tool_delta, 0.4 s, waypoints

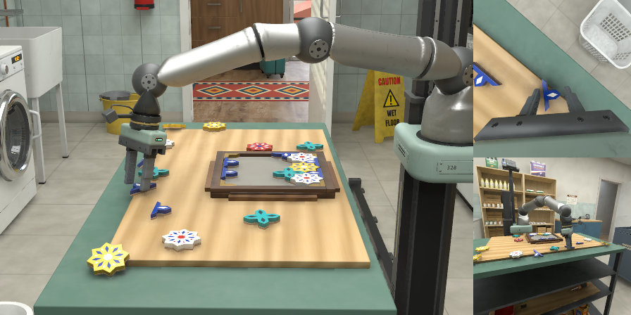R -221 494 1350, -15 98 -14, -69 0 73, 48. Camera 529, 0 31 95, 100 1 0

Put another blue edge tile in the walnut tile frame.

R500500501500500500460
